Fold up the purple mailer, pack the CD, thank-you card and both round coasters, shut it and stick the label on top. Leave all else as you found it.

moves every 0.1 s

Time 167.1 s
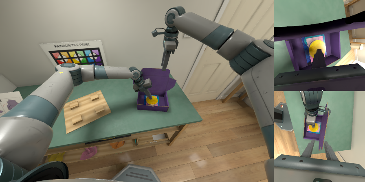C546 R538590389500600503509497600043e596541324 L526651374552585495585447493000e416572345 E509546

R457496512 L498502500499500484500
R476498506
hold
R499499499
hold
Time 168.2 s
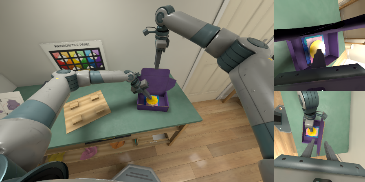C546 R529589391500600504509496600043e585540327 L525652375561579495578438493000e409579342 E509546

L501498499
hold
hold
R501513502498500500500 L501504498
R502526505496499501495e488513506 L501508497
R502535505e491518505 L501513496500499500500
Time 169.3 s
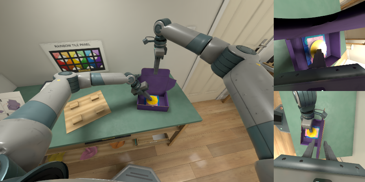C546 R529601393500600500508500600030e584546329 L526655374562578496578438494000e410582341 E509546

hold
R501500499500500500485
hold
R500499498501500500485
R500499497508500499500
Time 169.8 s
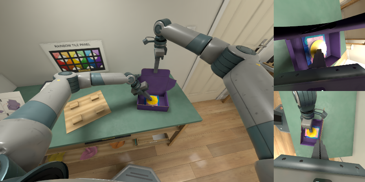C546 R529602393500600500508500600002e584546329 L526655374562578496578438494000e410582341 E509546

R500500495516500499500
R500500492522500498500
R500501491525500498500
R500501491526500498500
R500502492526499498500
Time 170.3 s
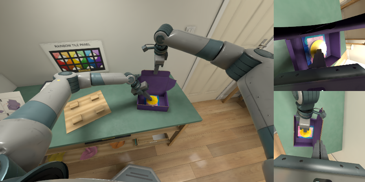C546 R529602391502597526508474596002e597547325 L526655374562578496578438494000e410582342 E509546

R500502492526499498500
R500503493526499498500
R500504493526499498500
R500504494526499498500e515512493
R500505494526499498500
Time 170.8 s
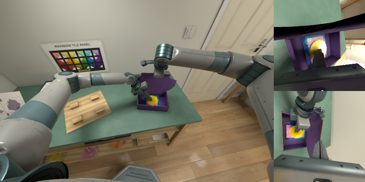C546 R529603388505581558507442581002e606551321 L526655374562578496578438494000e410582342 E509546

R500505494526499498500
R500505495526499498500
R500506495525499498500
R500506496525499498500
R500506496525499498500
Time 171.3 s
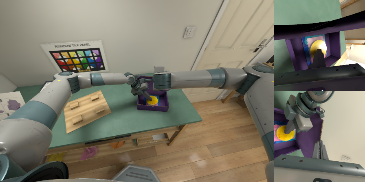C546 R529606386507555583504417555002e608560320 L526656374562578496578438494000e410582342 E509546

R500507496525499498500
R500507497525500498500e495531499
R501507497525500498500e493530499
R500507498524500498500
R500505498518500498500
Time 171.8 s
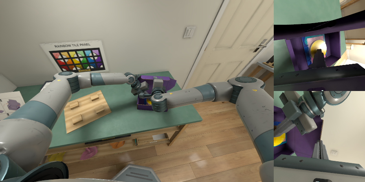C546 R529608385508520598502402520002e605572319 L526655374562578496578438494000e410582342 E509546

R501502499509500499500
R501498500496500500500
R501496501487500501500
R501494502481500502500
R501493502479500502500e508471501
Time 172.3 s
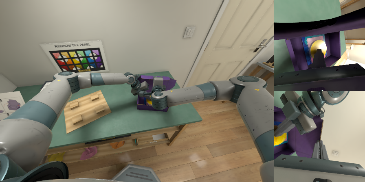C546 R529608386508530595503405530002e606571320 L526655375562578496578438494000e410582342 E509546

R501493502478500502500 Le503499501
R501493502477500502500
R501494503477500502500
R501494503477500502500
R501494503477500502500
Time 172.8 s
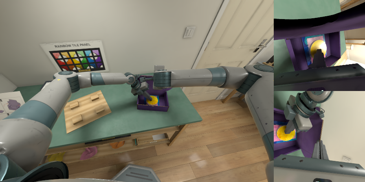C546 R529605387507557582505418557002e608559320 L526655375562578496578438494000e410581342 E509546

R501495503477500502500
R501495503477500502500
R501495503478500502520
R501497502484500501500
hold
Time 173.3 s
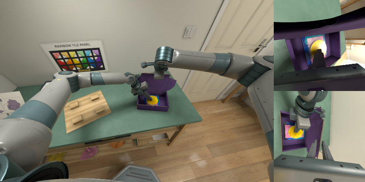C546 R529604388505580560506440580022e606551321 L526655374562578496578438494000e410581342 E509546

R500497500
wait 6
R500500500
hold
hold
hold
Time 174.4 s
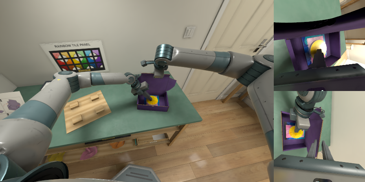C546 R529603389505581559506441581022e606551321 L526655374562578496578438494000e410581342 E509546

R501484490497500501500e500486499 L490487499500502502500
R502471482493502502504e501478498 L480471500501503503500
R509467479491506505500 L469455501502505503500
R516476480490511507504 L462449501504507504510
R523485484489514509500 L459452502505511506508
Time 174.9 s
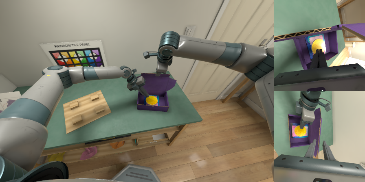C546 R531595383504585552513448585030e608544319 L518645375559580495580441489003e403574341 E509546

R527491489489516509503 L461456503506514508508
R534496495488516510500 L464459504507517509500
R539500499487516510504 L466460503508518510509e493465501
R545503503487516510500 L466461503508519511500
R547503505487516509500 L467461503509520511506
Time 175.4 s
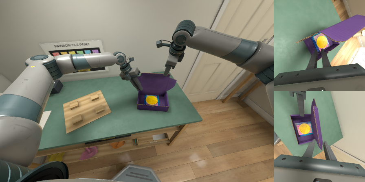C546 R546594382502594534540468586037e615545315 L502627376546588491581454464023e397560340 E509546

R549504506487516509500 L469462506509520511500
R548505507486515510506e515507490 L472463510509520511506
R544508508486515510500e511506493 L477465515509519511500
R539511509487515510503 L482466521509519511509
R531515510487515509500 L485467524509519511500
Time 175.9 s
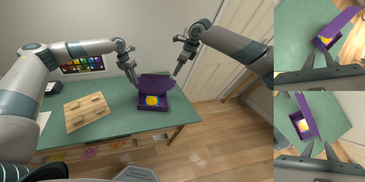C546 R564599386494598516560491580046e621549311 L492615382531595492573471438038e398550341 E509546

R523521510487515509508 L487470527509519511516
R511529511487515509500 L496482534509520511500
R501534510488514508500 L505495540509519511500
R497528507491511506500 L508503533
R497517504 L506504520504507505500
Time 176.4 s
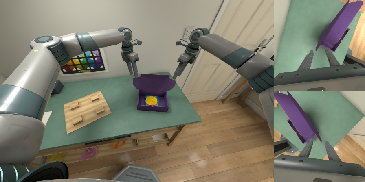C546 R567610390484599501573511567054e617556313 L492610395517599496559487420054e411544345 E509546

hold
hold
hold
hold
hold
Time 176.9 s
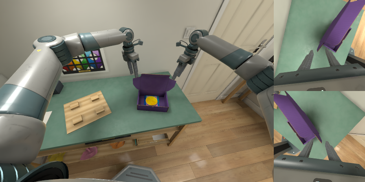C546 R567611390484599501574511566054e617557314 L492611396515599498558489419054e414544346 E509546

hold
hold
L500499499
hold
hold
L500500499
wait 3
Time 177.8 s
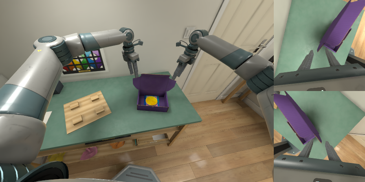C546 R567611390484599501574511566054e617557314 L492611397515599498558489419054e414544346 E509546

R497515498501499501500 L502515498500500499500
R494531498501498501497 L505531497500499498497
R493543498 L506543497
R493542499501500501491 L507542498500498499493
R494530497501507502500 L505530496500492498500
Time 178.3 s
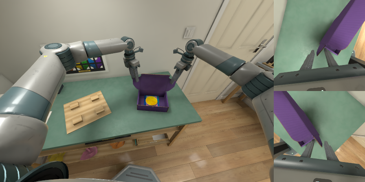C546 R565623390483598502573512567044e617563313 L494623396517599497559488420044e414551346 E509546

R496516494501514502484 L503516494501485498484e494509499
R496505491502520503500 L501505491502480497500e490501498
R496500490502523503500 L501500490502477497500
R495500491503524503497 L502499490502476497496
R495499492503524503494e512502491 L502499490502476497493
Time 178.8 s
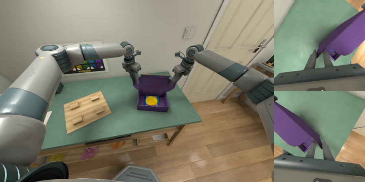C546 R563626388481598508587513548026e622568310 L495626394520598504576487437026e410552345 E509546

R495499492503523503500e511503491 L502499491502476497500
R495499491503524502500e510501492 L503499490502476497500
R494499491504524502500 L504499490503476497500
R492499492504524501495 L505499490504476498495
R491499492504523500500 L507499490504476499500
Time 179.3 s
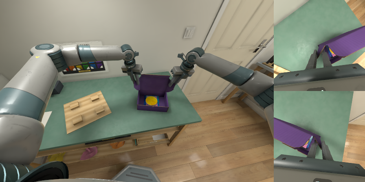C546 R561626385483597519597514518020e626568306 L497626390520597515592487464021e406551344 E509546

R490499493503523498495 L508499491504476501495
R488499493502523497500 L510499491503476502500e519491505
R488499494501522495494 L510499492502477504494e528490507
R486499495500517493500 L512499493502483507500e535490508
R486499497499510491500 L512499494501490509493
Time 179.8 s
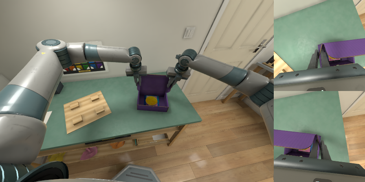C546 R557626383495597525599508489012e624568308 L500626387510597523599492493012e413547346 E509546

R488499498499503492500 L513499496500497508500
L509499498500500505507
hold
hold
R498498499500499499503
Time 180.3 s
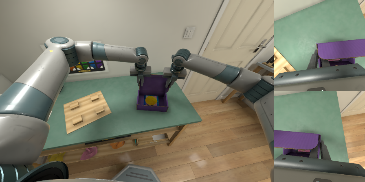C546 R555626382502597524599501486011e619567312 L503626387502597524600499496014e421545347 E509546

hold
R499498499500500500500
R500499499 L499499499
hold
R500499499500500500539 L499499499500500500540
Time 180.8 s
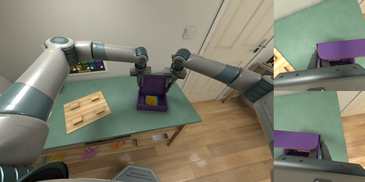C546 R555626382502597524599501487029e619567312 L503626387502597524600499496014e421546348 E509546

R498500498 L500499499501500500500
R498500498501500499482 L500499499502501500518
R497500498501499499500
R497500499501499499500 L500499498502501501500
R497499499
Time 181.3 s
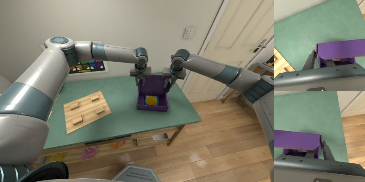C546 R554626382503597525599500487027e618567312 L503626387502597526600500495034e421545348 E509546

hold
hold
R499499499501500500473 L500499499500500500479
hold
hold
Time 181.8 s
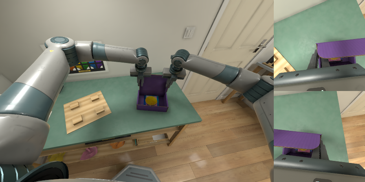C546 R554626382503597526599500487002e618567312 L503626387501597526600500494013e422545348 E509546

hold
hold
R499500498501500500500 L499500498502500499500
R499500496503500500500 L499501496504500499500
R499502493507500499500 L498502493507500499500
R498503491510500499500 L498503490510500499500
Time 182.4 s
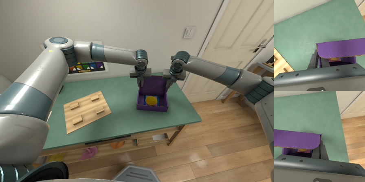C546 R554627381503596529599500487002e620567311 L503627386502596529600500494013e421545347 E509546

R498505488514500498500 L498505488513500499500
R498507485516500498500 L498507486517500499500
R498509483519500498500 L499509484520500498500
R498511482521500498500 L499510482522500498500e502512501
R498512483522500498500e513523483 L499511482523500497500e506517503
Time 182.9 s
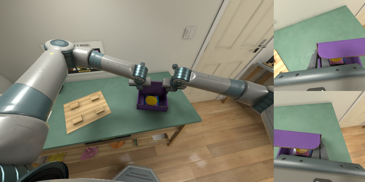C546 R553630376506584554599501487002e626573305 L503630380503585553600500494013e419548347 E509546

R498514483522500498500 L499512483523500497500e510522503
R498514484522500498500e504516489 L499513484524500497500e514528503
R497516485522500497500e505535483 L499515485524500497500e517533503
R497516486521499498500e502539482 L500515487523500497500
R497516488520499498500e500542481 L500515488522500498500
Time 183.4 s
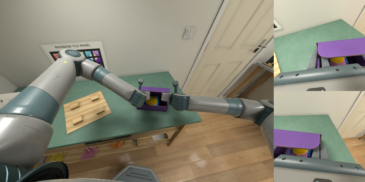C546 R553635371508565576599502488002e629585299 L502636376506566575600498494013e424558348 E509546

R498515489519500498500e499536483 L500514490520500498500
R498514491517500498500 L499513491519500498500
R499512492514500499500 L499511493516500498500
R498510494511500499500 L498509494513500499507
R499507495508499499500 L496506496509500499500
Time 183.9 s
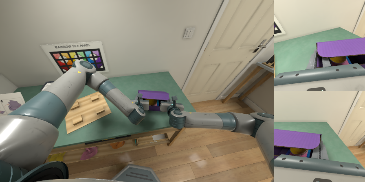C546 R553641368509543590599503488002e628598292 L502641372507545589600497493020e431571348 E509546

R499505496 L495504498506500499500
R499503497502500500500
L497500499502500500500
hold
hold
